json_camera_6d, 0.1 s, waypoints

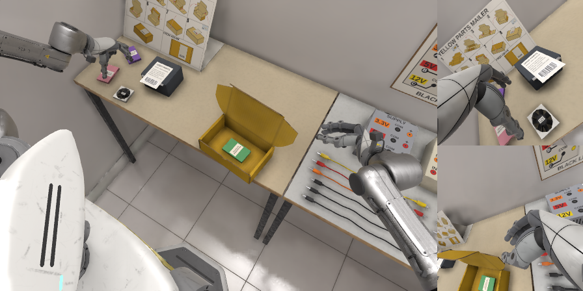R 299 -35 852, -76 -13 63, 60 -51 62, 24, tips 15 31 134, 25 71 135, 7 71 135, -11 43 72. L -378 -294 1123, 3 49 87, -61 70 -37, 101, tips 9 7 134, 26 -109 135, 7 -110 135, -11 -43 71. Base. Camera 1751, -2 -48 -88
{"right": {"position": [0.299, -0.035, 0.852], "rotation": [-0.241, -0.852, -0.466, 0.598, -0.508, 0.620], "gripper": 0.024, "thumb": [0.015, 0.031, 0.134], "index": [0.025, 0.071, 0.135], "middle": [0.007, 0.071, 0.135], "ring": [-0.011, 0.043, 0.072]}, "left": {"position": [-0.378, -0.294, 1.123], "rotation": [0.788, 0.527, -0.318, -0.615, 0.696, -0.371], "gripper": 0.101, "thumb": [0.009, 0.007, 0.134], "index": [0.026, -0.109, 0.135], "middle": [0.007, -0.110, 0.135], "ring": [-0.011, -0.043, 0.071]}, "base": [0.000, 0.000, 0.000]}

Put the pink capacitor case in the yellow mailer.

{"right": {"position": [0.299, -0.035, 0.852], "rotation": [-0.246, -0.849, -0.468, 0.596, -0.514, 0.618], "gripper": 0.024, "thumb": [0.015, 0.030, 0.134], "index": [0.026, 0.071, 0.135], "middle": [0.007, 0.071, 0.135], "ring": [-0.011, 0.043, 0.072]}, "left": {"position": [-0.402, -0.313, 1.133], "rotation": [0.841, 0.468, -0.273, -0.542, 0.740, -0.400], "gripper": 0.100, "thumb": [0.010, 0.008, 0.134], "index": [0.026, -0.109, 0.135], "middle": [0.007, -0.109, 0.135], "ring": [-0.011, -0.043, 0.071]}, "base": [0.000, -0.001, 0.000]}
